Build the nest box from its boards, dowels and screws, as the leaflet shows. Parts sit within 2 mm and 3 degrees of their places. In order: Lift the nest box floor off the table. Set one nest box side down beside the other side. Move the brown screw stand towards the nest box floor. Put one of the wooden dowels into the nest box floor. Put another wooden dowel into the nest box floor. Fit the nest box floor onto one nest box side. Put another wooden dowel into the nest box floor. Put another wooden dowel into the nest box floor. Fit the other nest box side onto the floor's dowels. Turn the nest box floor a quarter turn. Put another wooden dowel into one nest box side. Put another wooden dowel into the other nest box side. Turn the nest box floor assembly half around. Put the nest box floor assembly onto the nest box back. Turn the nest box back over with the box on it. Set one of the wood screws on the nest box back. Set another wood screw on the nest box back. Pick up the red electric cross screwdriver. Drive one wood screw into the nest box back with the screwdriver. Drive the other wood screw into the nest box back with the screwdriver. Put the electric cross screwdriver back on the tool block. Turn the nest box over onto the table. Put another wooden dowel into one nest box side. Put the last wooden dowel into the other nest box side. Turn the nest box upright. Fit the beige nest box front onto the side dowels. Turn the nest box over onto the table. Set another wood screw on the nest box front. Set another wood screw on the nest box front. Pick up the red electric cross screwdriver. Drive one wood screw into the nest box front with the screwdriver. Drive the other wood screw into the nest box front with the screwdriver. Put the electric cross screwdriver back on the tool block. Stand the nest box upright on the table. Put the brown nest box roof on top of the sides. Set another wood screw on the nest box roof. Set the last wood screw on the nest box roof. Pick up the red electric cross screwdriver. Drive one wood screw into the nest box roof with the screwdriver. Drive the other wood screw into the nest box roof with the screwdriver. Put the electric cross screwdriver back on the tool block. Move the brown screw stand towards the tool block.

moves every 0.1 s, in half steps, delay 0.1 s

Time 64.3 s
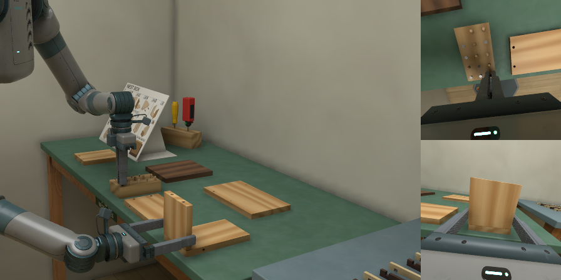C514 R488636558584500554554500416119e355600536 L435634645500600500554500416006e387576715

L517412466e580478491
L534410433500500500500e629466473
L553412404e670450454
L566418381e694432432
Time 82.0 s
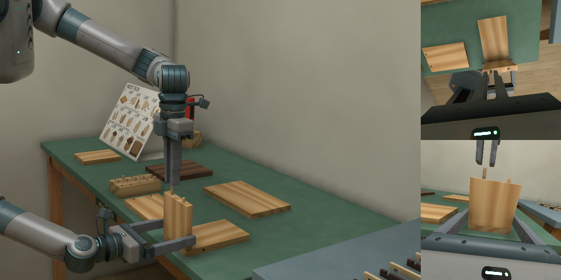C514 R488636557584500554554500416119e355600536 L481605562500600500554500416017e459540644

L498498500500500500483
hold
hold
hold
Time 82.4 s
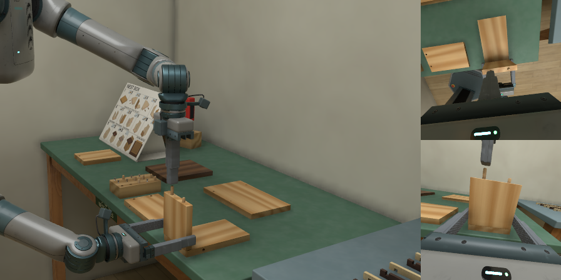C514 R488636557584500554554500416119e355600536 L481605562500600500554500416000e459540644

L498500502
L498510502
L498522502e498504498
L497532503
L496536501
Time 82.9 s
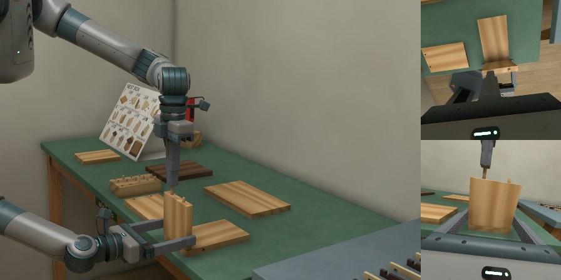C514 R488636557584500554554500416119e355600536 L481608562500600500554500416000e459540644

L496544501
L498550502
L498544502
hold
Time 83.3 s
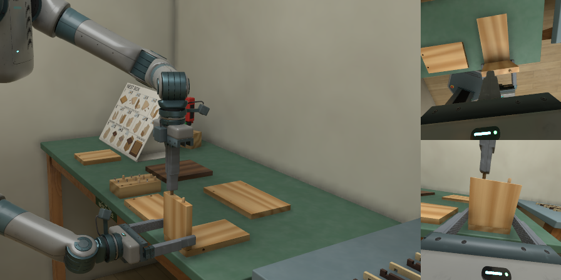C514 R488636557584500554554500416119e356600536 L481610562500600500554500416000e458541643

hold
L498534502
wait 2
L498510502
L500488502
L513468505
